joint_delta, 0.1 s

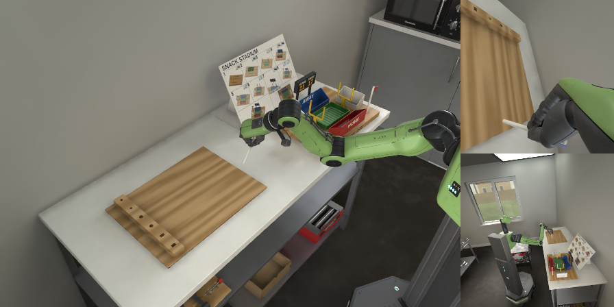R joints 44 35 100 -110 -2, 549 -466 1054, -15 -41 -90, 92 -40 3, 0, tips 16 38 124, 22 47 125, 3 52 126, -13 50 121. Torso joints 658. Base. Camera 948 518 1917, -24 -72 -65, -95 32 0

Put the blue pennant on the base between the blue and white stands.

R501507490500505500t500511496i499494498m501496498r500500500 B500500500
